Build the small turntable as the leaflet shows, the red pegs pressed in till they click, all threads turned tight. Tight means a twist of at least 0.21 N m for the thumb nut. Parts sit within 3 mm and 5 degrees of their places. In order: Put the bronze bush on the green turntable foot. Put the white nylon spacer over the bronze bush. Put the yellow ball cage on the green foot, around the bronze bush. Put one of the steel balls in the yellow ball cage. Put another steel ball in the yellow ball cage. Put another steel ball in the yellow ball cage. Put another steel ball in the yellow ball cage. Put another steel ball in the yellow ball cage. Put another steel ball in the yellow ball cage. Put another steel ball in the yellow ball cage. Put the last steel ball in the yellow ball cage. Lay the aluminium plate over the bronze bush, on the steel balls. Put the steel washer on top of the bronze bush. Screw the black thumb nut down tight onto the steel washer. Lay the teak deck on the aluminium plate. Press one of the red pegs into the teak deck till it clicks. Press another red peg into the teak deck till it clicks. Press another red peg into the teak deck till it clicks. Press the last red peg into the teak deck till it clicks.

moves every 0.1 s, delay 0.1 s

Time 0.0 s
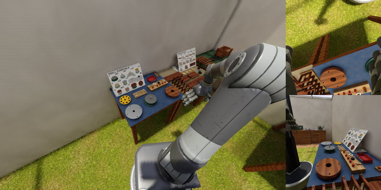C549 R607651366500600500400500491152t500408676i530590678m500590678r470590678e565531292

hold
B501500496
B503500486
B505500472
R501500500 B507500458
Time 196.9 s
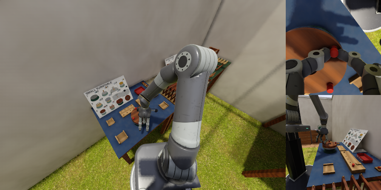C549 R506696349500600494489494401008t500484674i530595676m500516677r470595676e544542321

R500502499
R500498499
R500496500
R500495500t500524489i500499500m500463480r500499500
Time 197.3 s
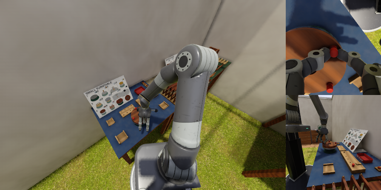C549 R506696348501600493489493401009t500483674i530595676m500515677r470595676e544542320

Rt500525488m500463479
Rt500526487m500461477
Ri500501500r500501500
hold
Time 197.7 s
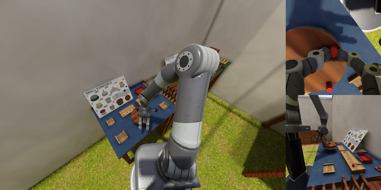C549 R506695348501600493489493401009t500483675i530594676m500515677r470594676e544541320

Rt500520490m500469484
R500499500t500507497i500499500m500489496r500499500
R500501500t500499500m500501500
Rt500498500m500502500
R500498500t500497500m500503500
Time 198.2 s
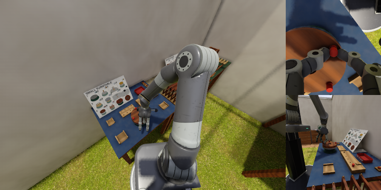C549 R506695348501600493489493401012t500481675i530594676m500517678r470594676e544542320

R500490499t500496500m500503500
R501483501t500488500i500514493m500511500r500514493
R505482511500501500500i500520489r500520489
R508485523
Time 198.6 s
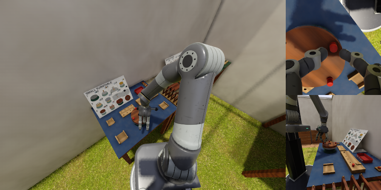C549 R506690349501600493489493401026t500475675i530600673m500524678r470600673e545539317

R513490536500504500500i500518488r500518488
R516494545500506500500t500498500i500513490r500513490
R517498550500507500500t500499501i500509493r500509493
R518501552500507500500i500503497r500503497
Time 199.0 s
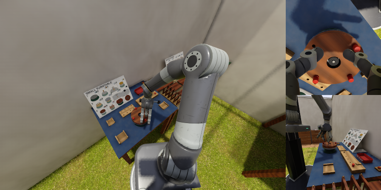C549 R512686366500600493483493402037t500469675i530622660m500529678r470622660e550541318

R518502551501507500500i500505496r500505496
R518503550501507500500
R518505550501507500500r500503497
R518506551501507500500i500501499
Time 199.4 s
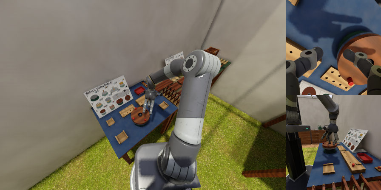C549 R520687389499600493472493404038t500468676i530624657m500529678r470624657e555550328

R517507551502507500500
R517508550502507500500
R518509550502507500500
R518511550502507500500
